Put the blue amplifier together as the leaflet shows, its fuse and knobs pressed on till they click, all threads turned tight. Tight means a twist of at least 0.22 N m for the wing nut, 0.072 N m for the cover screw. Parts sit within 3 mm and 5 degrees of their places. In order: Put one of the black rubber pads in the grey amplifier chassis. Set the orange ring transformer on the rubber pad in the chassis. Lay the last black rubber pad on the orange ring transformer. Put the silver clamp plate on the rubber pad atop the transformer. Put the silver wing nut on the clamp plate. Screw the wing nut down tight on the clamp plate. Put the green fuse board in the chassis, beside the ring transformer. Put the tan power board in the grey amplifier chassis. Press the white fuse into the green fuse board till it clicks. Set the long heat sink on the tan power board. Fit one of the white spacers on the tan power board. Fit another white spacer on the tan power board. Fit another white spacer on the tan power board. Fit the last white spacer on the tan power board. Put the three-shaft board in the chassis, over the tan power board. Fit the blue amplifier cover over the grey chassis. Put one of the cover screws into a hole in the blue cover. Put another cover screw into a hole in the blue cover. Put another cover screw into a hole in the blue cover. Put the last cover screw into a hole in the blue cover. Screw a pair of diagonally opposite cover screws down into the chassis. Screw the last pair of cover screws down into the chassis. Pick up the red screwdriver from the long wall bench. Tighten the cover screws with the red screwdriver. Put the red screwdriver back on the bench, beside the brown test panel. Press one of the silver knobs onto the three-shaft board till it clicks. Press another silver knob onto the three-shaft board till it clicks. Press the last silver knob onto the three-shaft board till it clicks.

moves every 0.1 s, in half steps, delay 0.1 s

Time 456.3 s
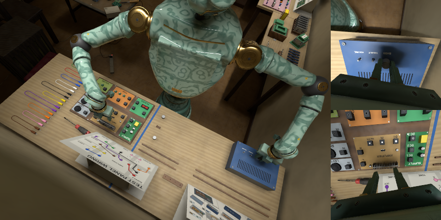C563 R439727345499600500595501469041e414661411 L653734296501600500580499440020e672637352

L500510500
L500510500502500500500
hold
hold
L500504502
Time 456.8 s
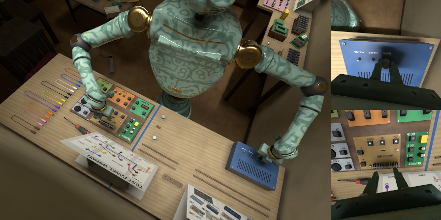C563 R439727345499600500595500469041e414661411 L653734296501600501580500440020e672638352

L502498500
L504496499
L505496497
L505500497
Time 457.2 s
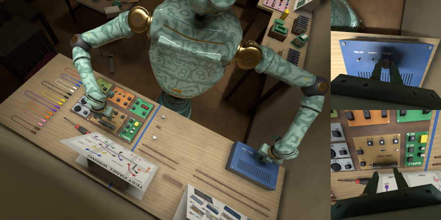C563 R439727345499600500595501469041e414661411 L653734296501600501580500440020e672637352

L502504498
L500506500
L500506502
L500508502
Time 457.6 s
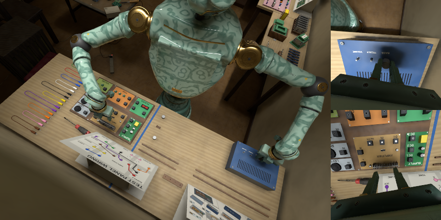C563 R439727345499600500595501469041e414661411 L654734295501600501580500440020e671638351

L500510502
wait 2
L500504502
L500498502
L501496504
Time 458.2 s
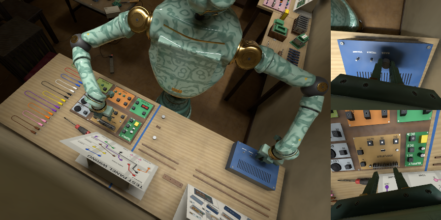C563 R439727345499600500595501469041e414661411 L654734295501600501580500440020e672638352

L501496504
L501500504
L500504502
L500506500
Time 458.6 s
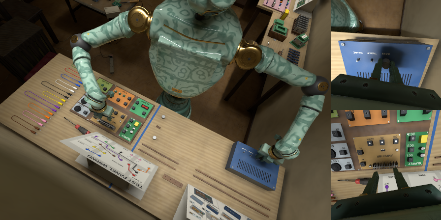C563 R439727345499600500595501469041e414661411 L654734296501600501580500440020e672637352

L500506500
L500508500
L500512500
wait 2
L500504500
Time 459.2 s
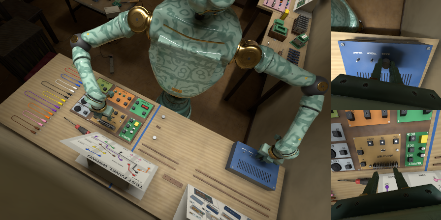C563 R439727345499600500595500469041e414661411 L654734296501600501580500440020e672637352

L500498502
L498496502
L495496503
L495500503
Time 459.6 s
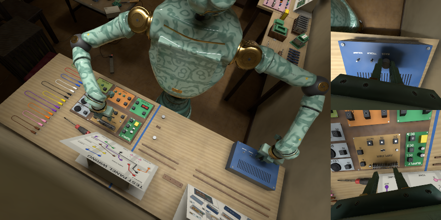C563 R439727345499600500595501469041e414661411 L654734296501600501580500440020e672637352

L498504502
L500506500
L502506500
L502508500
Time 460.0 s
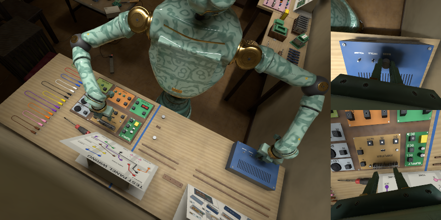C563 R439727345499600500595501469041e414661411 L653734297501600501580500440020e672637352

L502510500
L502512500
hold
hold
R502498498 L502504500
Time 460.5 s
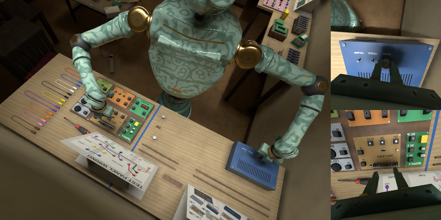C563 R439727345500600500595500469041e414661411 L653734296501600500580500440020e672637352

L500498500
L496496497
L495496495
L494500497
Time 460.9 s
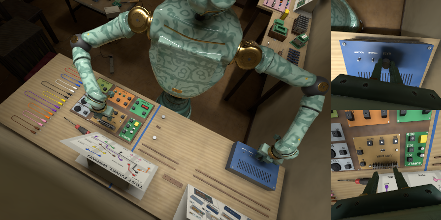C563 R439727345499600500595501469041e414661411 L653734296501600501580500440020e672637352

L498504500
L500506500
L502506500
L502508500
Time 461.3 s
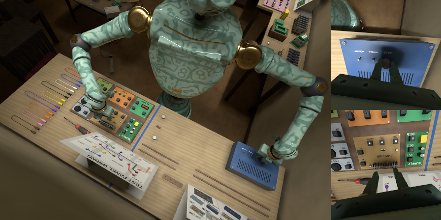C563 R439727345499600500595501469041e414661411 L652734296501600501580500440020e671638351

L502510500
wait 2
L502504500
L502498500
L504496499
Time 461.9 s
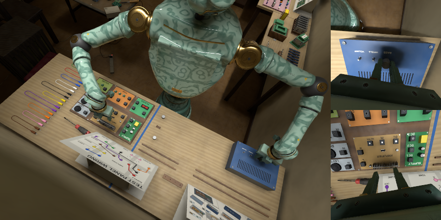C563 R439727345499600500595501469041e414661411 L652734296501600501580500440020e671638351

L507496495
L505500497
L502504500
L500506500
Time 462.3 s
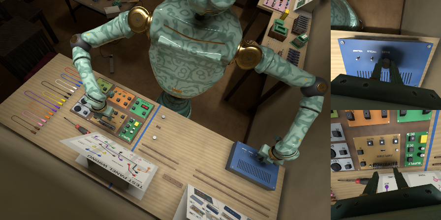C563 R439727345499600500595501469041e414661411 L653734295501600501580500440020e671638351

L500506500
L500508500
L500510500
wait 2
L500504502
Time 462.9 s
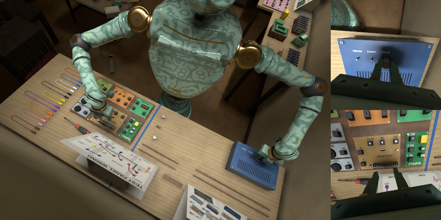C563 R439727345499600500595500469041e414661411 L653734295501600501580500440020e671638351

L500498502
L502496502
L504496503
L504500503
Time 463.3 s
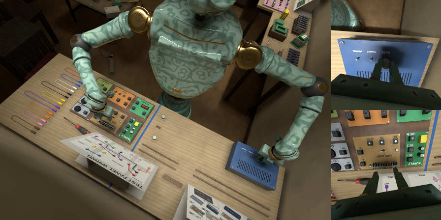C563 R439727345499600500595501469041e414661411 L654734295501600501580500440020e671638351

L504504501
L502506500
L500506500
L500508500
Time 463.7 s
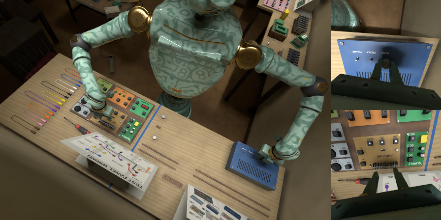C563 R439727345499600500595501469041e414661411 L654734295501600501580500440020e671638351

L500510500
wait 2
L500504500
L500498502
L495496505
L490496509
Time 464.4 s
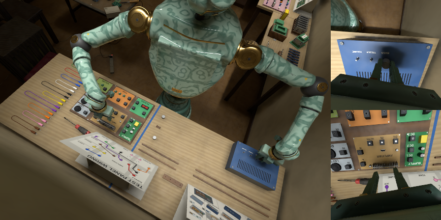C563 R439727345499600500595501469041e414661411 L654734295501600501580500440020e672637352

L491500507
L495504503
L500506500
L502506500
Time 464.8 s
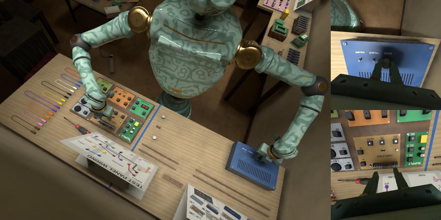C563 R439727345499600500595501469041e414661411 L652734296501600501580500440020e672637352

L502508500
L502510500
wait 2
L502504500
L502498500
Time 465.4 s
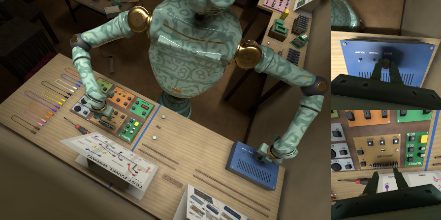C563 R439727345500600500595500469041e414661411 L652734296501600501580500440020e672637352

L508496499
L513496496
L511500498
L504504501
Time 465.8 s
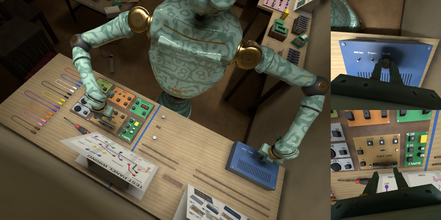C563 R439727345499600500595501469041e414661411 L654734296501600501580500440020e672637352

L500506502
L500506500
L500510500
hold
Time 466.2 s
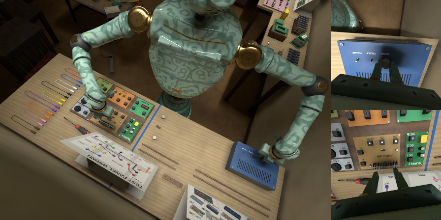C563 R439727345499600500595501469041e414661411 L654734296501600501580500440020e672637352

L500512502
hold
hold
L500504502
L500498502
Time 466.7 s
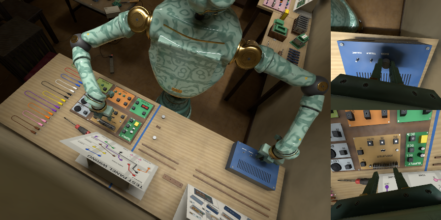C563 R439727345499600500595500469041e414661411 L654734296501600500580500440020e672637352

L495496503
L491496507
L493500507
L497504504
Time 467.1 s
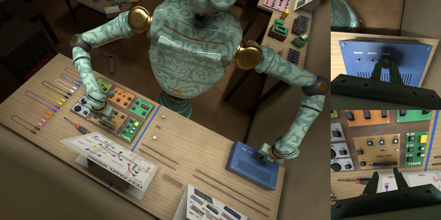C563 R439727345499600500595501469041e414661411 L653734297501600501580500440020e672637352

L500506500
L500506500
L500510500
hold
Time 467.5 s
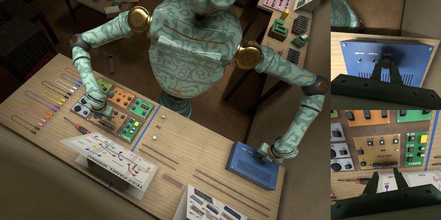C563 R439727345499600500595501469041e414661411 L653734297501600501580500440020e672637352

L502512500
hold
hold
L500504500
